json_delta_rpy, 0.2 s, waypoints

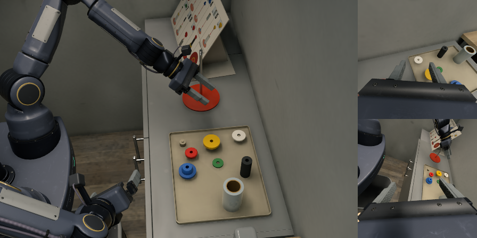R 347 -192 272, 16 81 -57, 89 13 43, 110. L 625 171 176, 74 -37 -56, -43 -90 3, 59. Base. Camera 478 -695 1074, 4 65 -76, 99 -11 -4

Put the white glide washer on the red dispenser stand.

{"right": {"position": {"x": 0.6, "y": -0.1, "z": -0.2}, "rotation": {"roll": 0.0, "pitch": -0.1, "yaw": 0.0}}, "left": {"position": {"x": 36.5, "y": -25.7, "z": -10.2}, "rotation": {"roll": 0.7, "pitch": -1.3, "yaw": 2.0}}, "base": {"forward": 0.0, "left": 0.1, "turn_left": 0.0}}
